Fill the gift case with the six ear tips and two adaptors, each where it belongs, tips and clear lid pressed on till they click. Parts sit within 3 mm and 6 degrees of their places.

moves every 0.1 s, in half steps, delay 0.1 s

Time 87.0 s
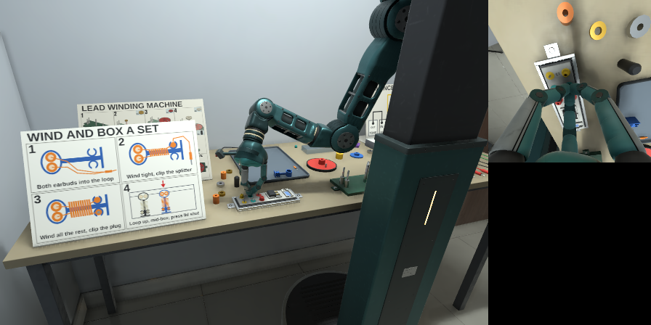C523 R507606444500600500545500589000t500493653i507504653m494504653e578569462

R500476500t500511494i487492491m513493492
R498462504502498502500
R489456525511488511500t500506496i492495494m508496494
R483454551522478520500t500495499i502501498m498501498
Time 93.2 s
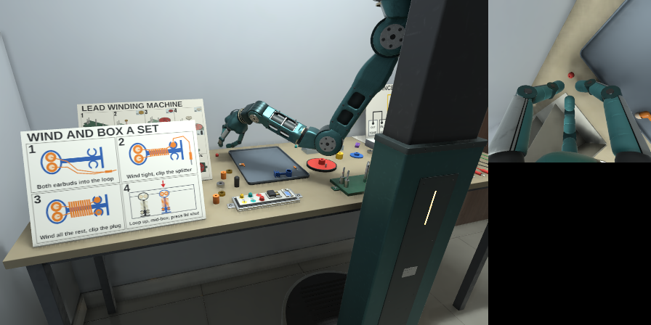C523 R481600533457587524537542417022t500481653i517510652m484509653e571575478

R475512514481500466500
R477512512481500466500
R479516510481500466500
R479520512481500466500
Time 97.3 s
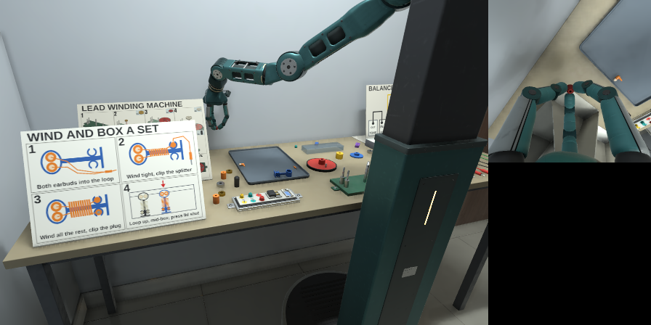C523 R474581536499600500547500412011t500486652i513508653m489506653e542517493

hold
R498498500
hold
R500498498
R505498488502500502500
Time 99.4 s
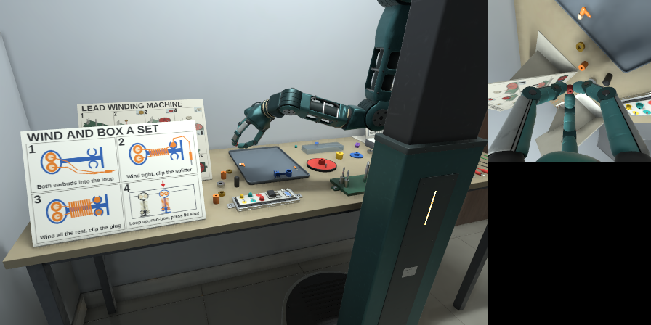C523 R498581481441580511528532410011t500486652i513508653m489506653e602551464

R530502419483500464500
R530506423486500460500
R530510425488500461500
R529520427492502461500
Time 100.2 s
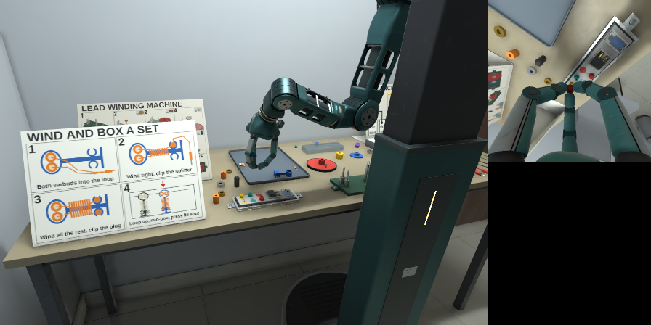C523 R512591448489599499532503405011t500486652i513508653m489506653e583548455

R505568488502502482500
R500548498501502492500
R500526500
R500510500
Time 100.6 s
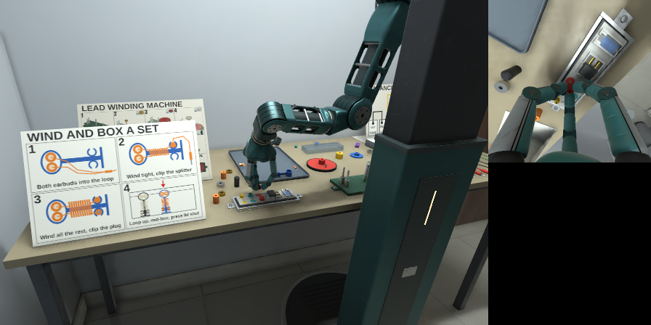C523 R514604445500600500531500405011t500486652i513508653m489506653e580547454

hold
hold
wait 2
R500502502
R502506502500500498500
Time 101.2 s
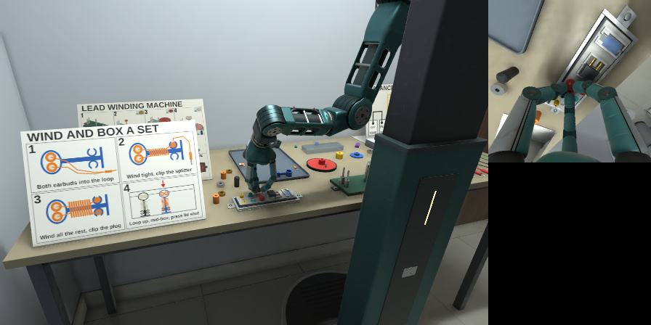C523 R513605445500600500531500405011t500486652i513508653m489506653e580547454

R502506502
R500504500
R500504500
R500504500
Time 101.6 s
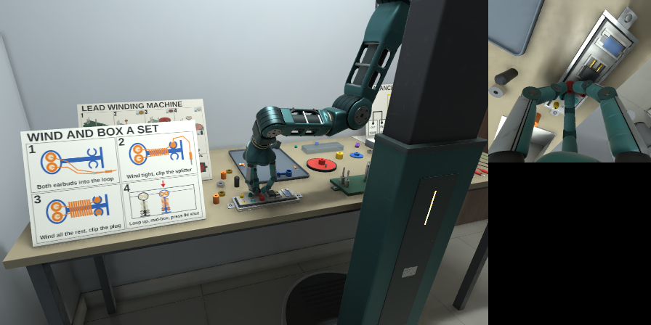C523 R514606445501600500531500405011t500486652i513508653m489506653e580547454

R500504500
hold
R500502500
hold
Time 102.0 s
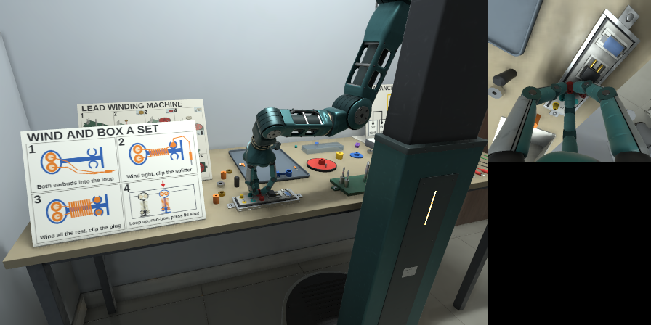C523 R514607445501600500531500405011t500486652i513508653m489506653e580547454

hold
Rt500505498i494495496m506496497
Rt500510495i488492492m511493493
R500504500t500514493i483489489m516490490
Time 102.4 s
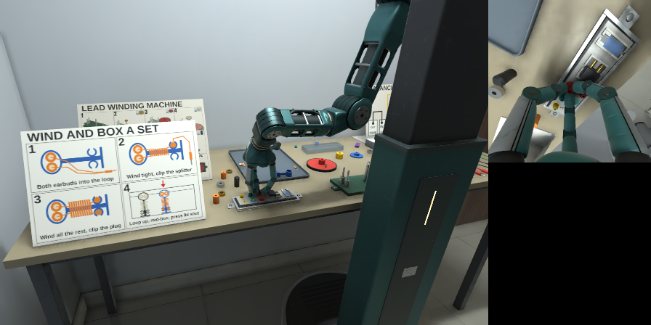C523 R514607445501600500531500405010t500487652i513507652m490506652e580547454

R500506500i483489489
R500508500t500512494i483489489
R500510500i483489490
R502512500i483489490
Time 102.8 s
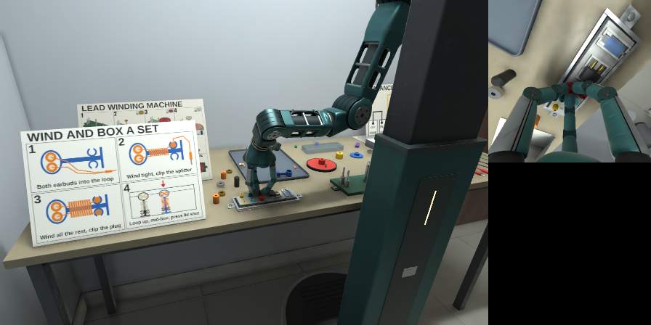C523 R514608445500600500531500405008t500489652i512507652m491505652e580547454

R502514500i483489490
R502516500
R502516500i483489490
Ri483489489
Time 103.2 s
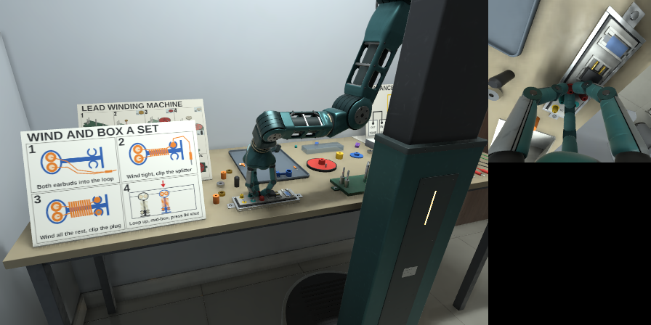C523 R514609445500600500531500405008t500488652i512507652m491505651e580547454

hold
hold
R502504500i484489490m514492491
R502498500t500509496i488492493m511494494
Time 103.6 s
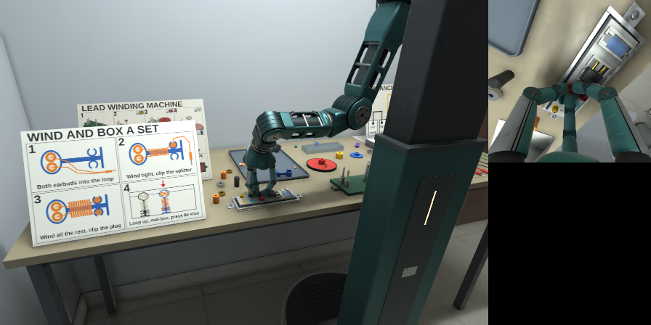C523 R514609445500600500531500405008t500488652i512507651m491505651e580547454

R502498500t500503499i496497498m504498498
Rt500499500i501500500m499500500
Rt500499500
Rt500498500i501501500m499501500
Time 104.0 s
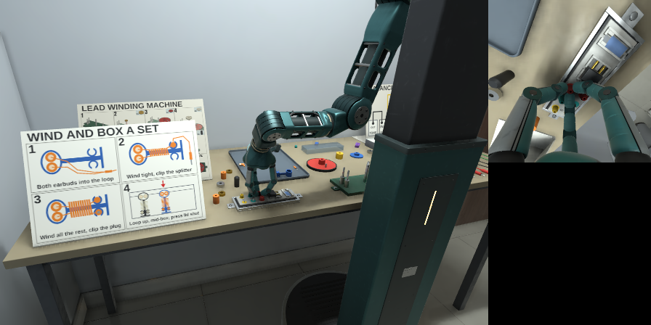C523 R514609445501600500531500405011t500487652i514508652m489506652e580547454

Rt500498499
R500500500i501501499m499501499
hold
R500496500
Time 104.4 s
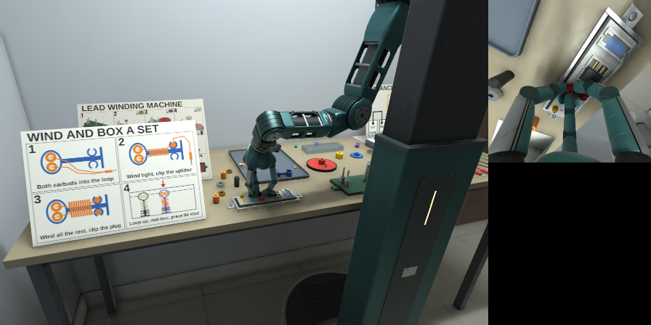C523 R514609445501600500531500405014t500485651i514508651m488507651e580547454

R500484500m499501500
R500472500t500499501i500500501m498501501
R500478500m498501501
Rt500498501m498501501
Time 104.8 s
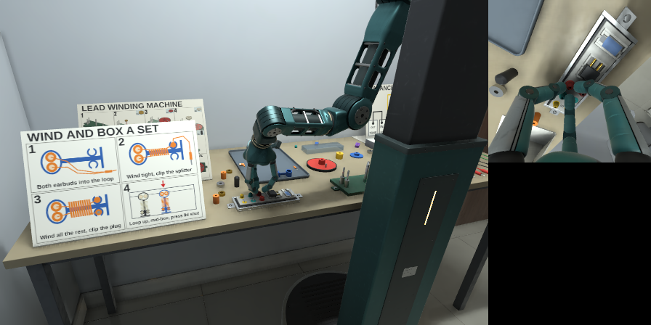C523 R514605445501600500531500405016t500484652i515509652m487508652e580547454

hold
R500500500t500502500i499499500m501499500
Rt500505500i497498500m504498500
hold
Rt500505500i497498500m504498500
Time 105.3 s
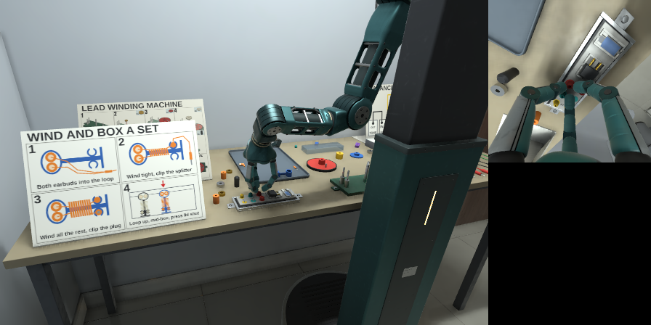C523 R514605445501600500531500405011t500487652i513507652m488507652e580547454

Rt500505500i496498500m504498500
Rt500505500m504498500
Rt500505500i496498500m504498500
Rt500504500i496498500m504498500
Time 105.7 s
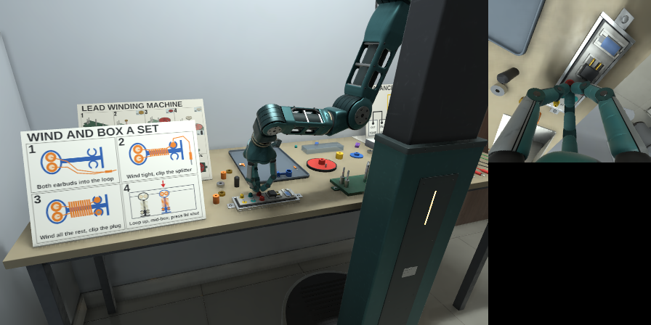C523 R514605445501600500531500405003t500492653i510506652m492505652e580547454

Ri496498500m504497500
R500506500i496497500
R500512500t500504498i497498498m504497497
R500512500t500507497i494497497m507496496
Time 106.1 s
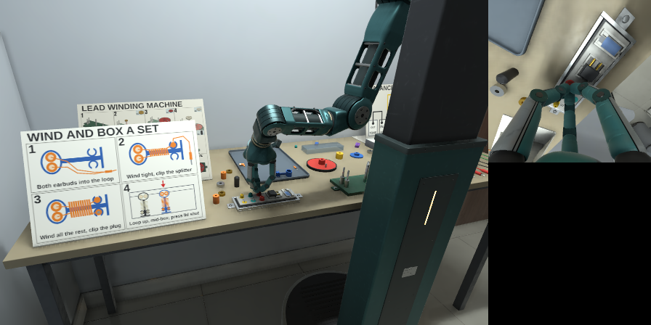C523 R514605445501600500531500405000t500492654i508504654m493504654e580547454

R500510500
Rt500509496i492495496m509495495
hold
R500508500i492495495m510494494
Rt500509495i490494494m511494493
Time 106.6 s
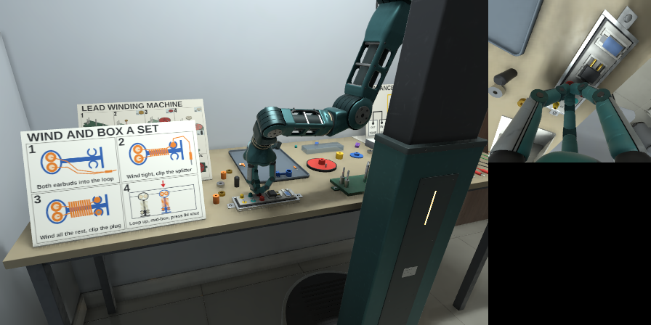C523 R514606445501600500531500405000t500494653i507504652m493504653e580547454

R500506500t500510495i489494494m512493493
R500500500t500511494i488493493m513493492
R500492500t500512494m514492492
R500480500i487492492m515491491
R502466500500500502500t500513493m515491490
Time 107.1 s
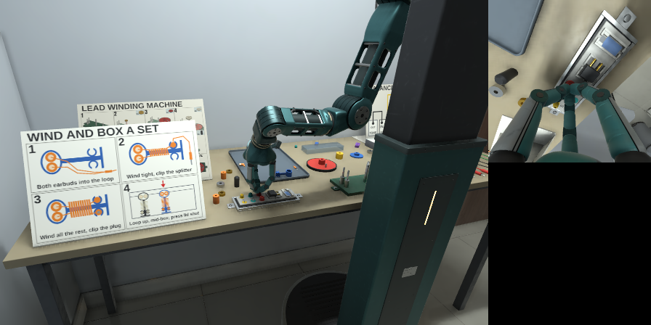C523 R514604445501600500531500405000t500494653i507504652m494504653e580547454

R504442502497506508500t500507495i492495494m509495493
R507420509497510514500t500496498i502501498m498501497
R514410525496516522500t500488499i509505500m491505499
R524412543495520528500i509505501m491505500
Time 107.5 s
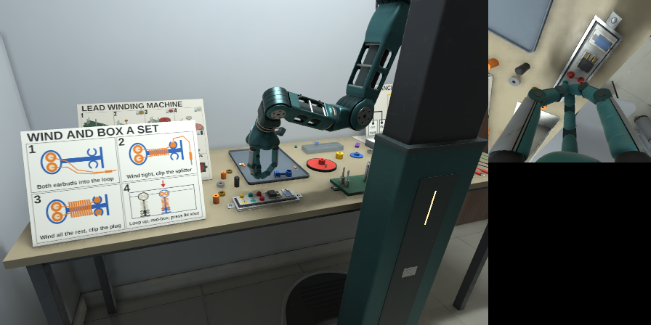C523 R515589447490600498525501403003t500490652i509505651m492505651e584549456

R536428564495524526500t500491501
R544448581498526524500
R547470593500530518500
R549484597501532510500
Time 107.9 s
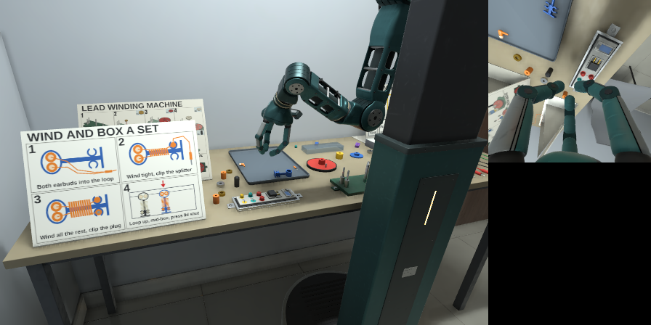C523 R523577463473596500506501400020t500481653i516509653m484509652e597551462

R548494599502532504500
R548498599502534500500
R549500597502536496500m499500500
R548500599502536496500
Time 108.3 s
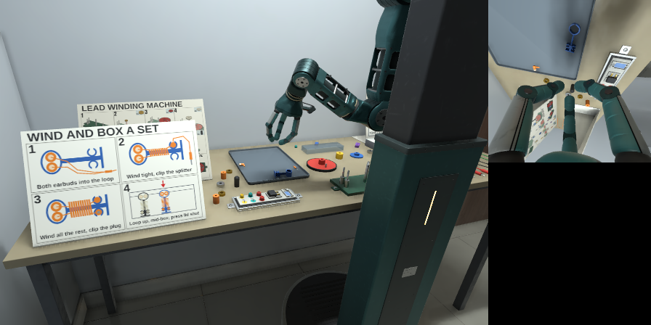C523 R533576484472596506482501402020t500481653i516509653m484509652e605551464

R546502599503536494500
R548502599505538494500
R547502597508538497500
R547500595512536499500
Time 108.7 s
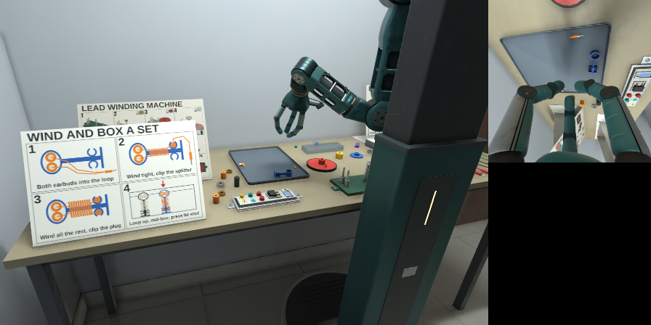C523 R543576505478596515457504410021t500481653i516509653m484509652e605551463

R547502595514536499500
R549506597516536502500
R547514597518534504500
R547522597520532506500
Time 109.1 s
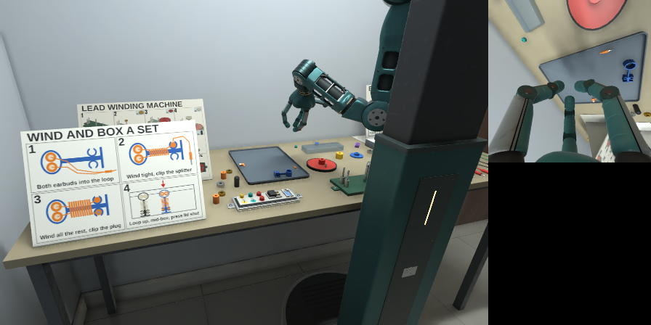C523 R554578525482594530435511424021t500481653i516509653m484509652e605551463

R547532595517530508500
R545540591513528509500
R542550587511524509500
R538558580509520509500
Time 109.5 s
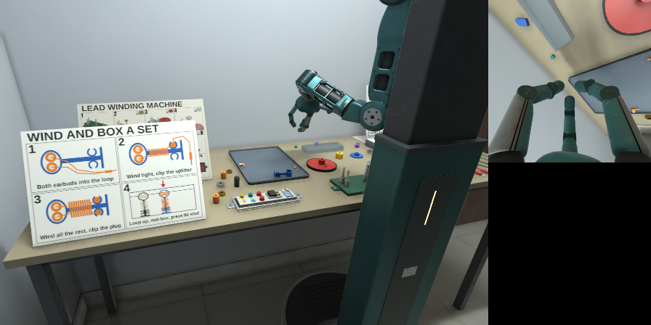C523 R562584542483590541422513438021t500481653i516509653m484509652e604551463

R530556563505516509500
R521546546503512506500
R513532529
R507516515
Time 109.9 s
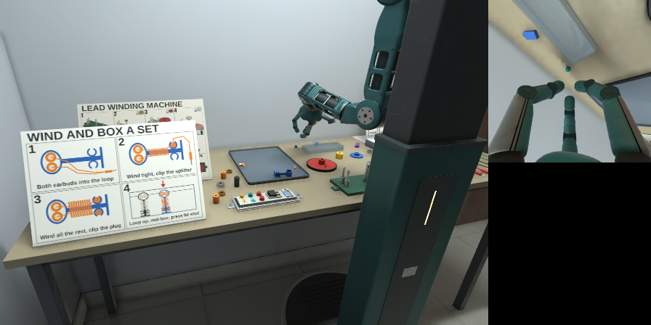C523 R569595555482587545416510447021t500481653i516509653m484509652e602551466

R502506504500502500500
hold
R500500500500500500500
hold
hold
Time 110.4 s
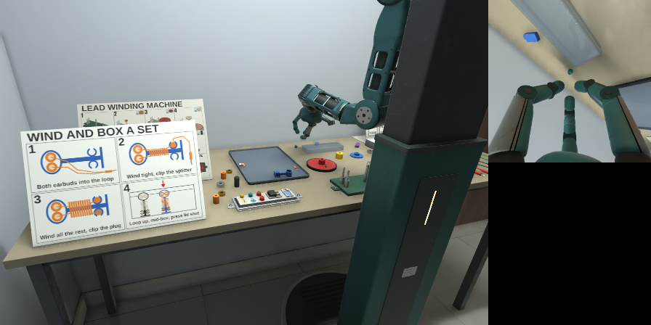C523 R569596556483587545416510448021t500481653i516509653m484509652e602551466

R497508510494502497500
R492514519484502496500
R489518529475504493500
R487522531469506491500
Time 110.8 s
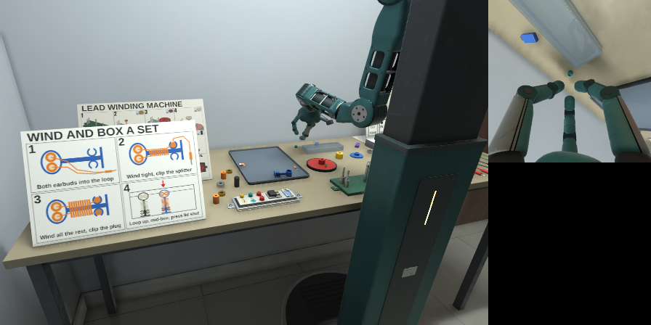C523 R568598559486592537415507448021t500481653i516509653m484509652e597551473

R489524529467506489500
R489524525465506486500
R492528521465506486500
R492532519467506489500
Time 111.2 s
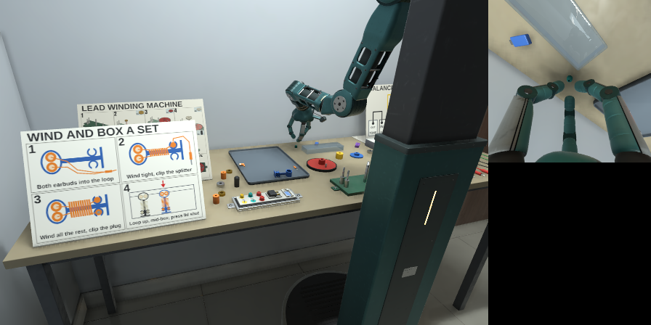C523 R566604564495599513413502451021t500481653i516509653m484509652e587545491

R495540514475504491500
R497540508484502494500
R500530502
R500516500
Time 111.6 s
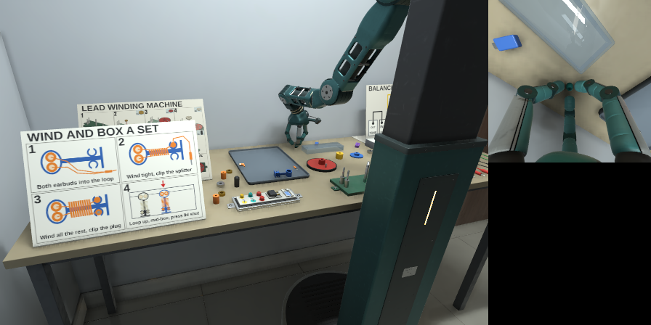C523 R565611565500600500412500452021t500481653i516509653m484509652e583540500

hold
R500502500500500500500
hold
Rt500503500i497498500m502499500
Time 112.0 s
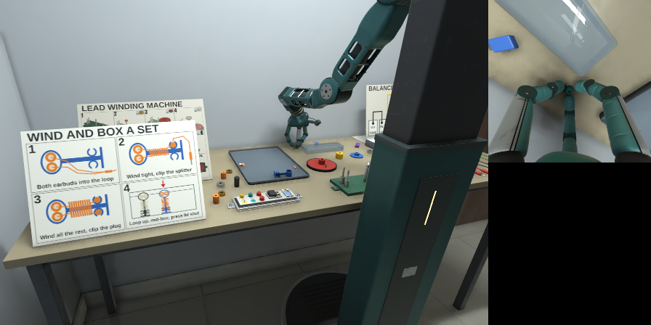C523 R565613565500600500412500452021t500481653i516509653m484509652e582540501

Rt500505500i495497500m504498500
Rt500505500
Rt500505500i495497500m504498500
Rt500505500i495497500m504498500
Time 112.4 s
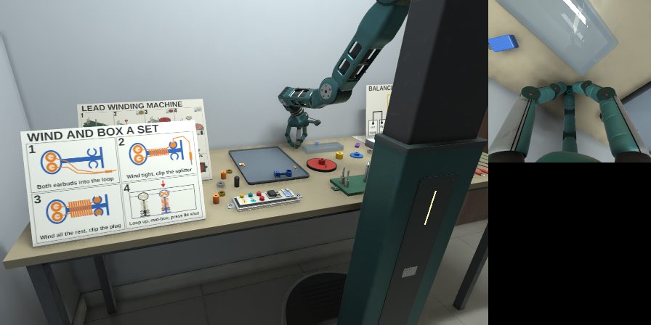C523 R565613565500600500412500452011t500486653i511507653m487507652e582540501

Rt500505500i495497500m504498500
Rt500502499i497498498m503498499
hold
hold
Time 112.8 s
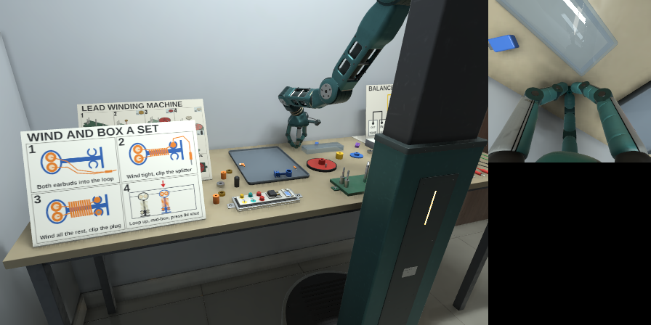C523 R565613565500600500412500452009t500487653i510506653m488507653e582540501

Rm502499498
hold
hold
R500486500
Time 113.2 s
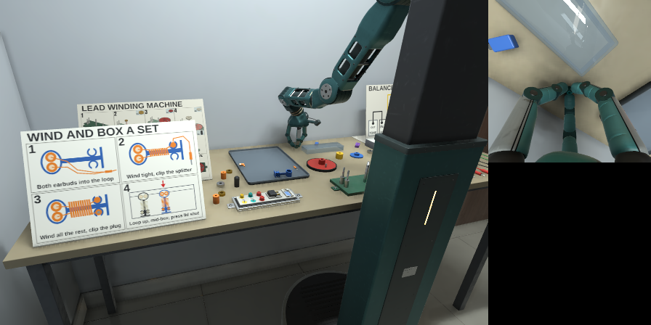C523 R565613565500600500412500452009t500487653i510506653m487507652e582540501

R500466500
R500438500502490500500
R498414496506480501500
R495398485508472503500
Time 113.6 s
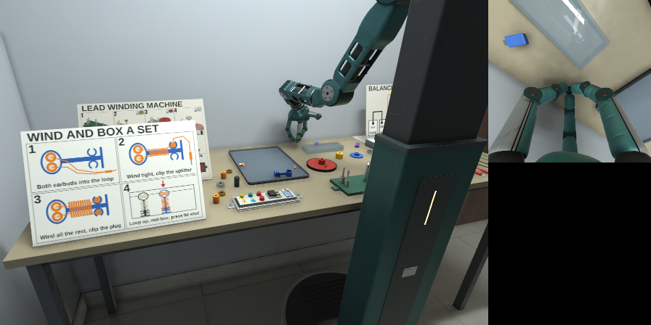C523 R565601565499600502415501447009t500487653i510506653m487507652e584542497

R491394473508468503500
R482404454508464501500
R474420439508462501500
R469444427508460501500
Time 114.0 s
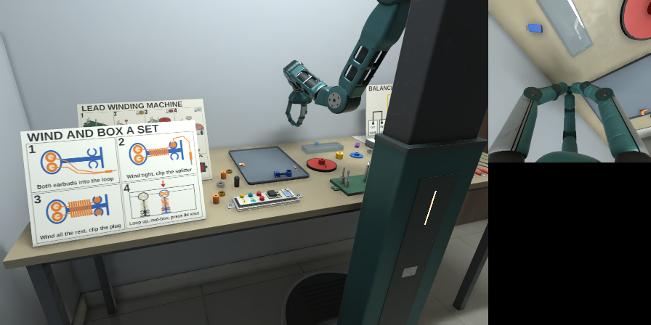C523 R561581557496600508431504428009t500487653i510506653m487507652e587546488

R466462418508460503500
R466480414506460503500
R466492416504460500500
R466498418504460500500
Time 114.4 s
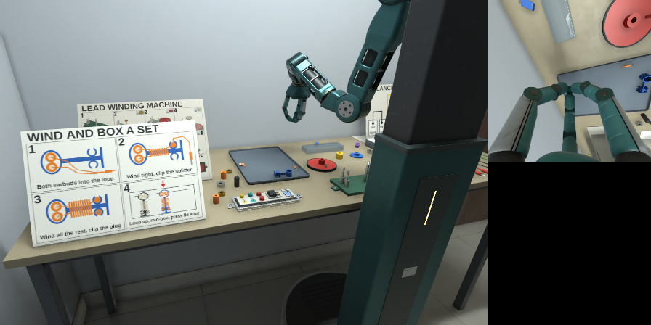C523 R555575542493599512451507413009t500487653i510506653m487507652e591549478

R466500422504460502500
R468500422502460502500
R467500424502462500500
R469500425502462500500
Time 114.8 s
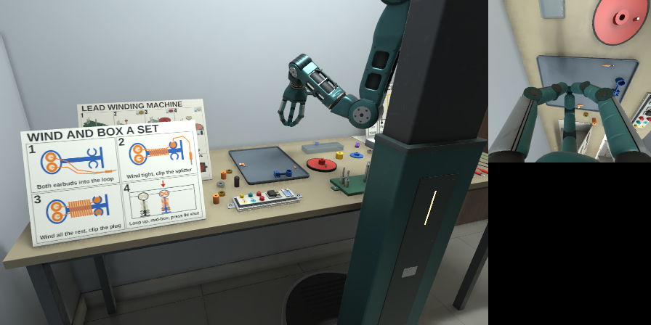C523 R547575523489599512482510402009t500487653i510506653m487507652e599551467

R469502427502460500500
R469502429500460500500
R469500429498460500500t500502499i498500499m503498499
R469500429498460498500
